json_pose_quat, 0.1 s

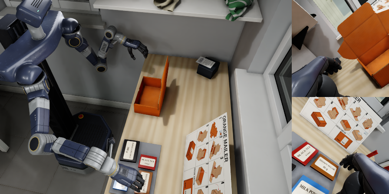R 623 -491 911, 0 0 -100, 100 3 0, 83, tips 15 -2 125, 21 96 125, 4 96 125, -13 96 122, -28 97 106. L 488 265 974, 42 -4 -91, -90 8 -42, 72, tips 15 -3 124, 21 -91 125, 4 -91 126, -13 -91 121, -27 -89 109. Base. Camera 778 -799 1872, -15 63 -76, 98 22 -1
{"right": {"position": [0.623, -0.491, 0.911], "rotation": [0.000, 0.697, 0.717, -0.001], "gripper": 0.083, "thumb": [0.015, -0.002, 0.125], "index": [0.021, 0.096, 0.125], "middle": [0.004, 0.096, 0.125], "ring": [-0.013, 0.096, 0.122], "little": [-0.028, 0.097, 0.106]}, "left": {"position": [0.488, 0.265, 0.974], "rotation": [0.147, -0.659, 0.720, -0.161], "gripper": 0.072, "thumb": [0.015, -0.003, 0.124], "index": [0.021, -0.091, 0.125], "middle": [0.004, -0.091, 0.126], "ring": [-0.013, -0.091, 0.121], "little": [-0.027, -0.089, 0.109]}, "base": [0.000, 0.000, 0.000]}

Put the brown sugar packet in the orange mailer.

{"right": {"position": [0.623, -0.492, 0.911], "rotation": [0.000, 0.697, 0.717, 0.000], "ring": [-0.013, 0.097, 0.122]}, "left": {"position": [0.487, 0.264, 0.975], "rotation": [0.146, -0.659, 0.720, -0.160], "gripper": 0.073, "ring": [-0.013, -0.092, 0.121], "little": [-0.027, -0.093, 0.108]}, "base": [0.038, 0.025, -0.005]}
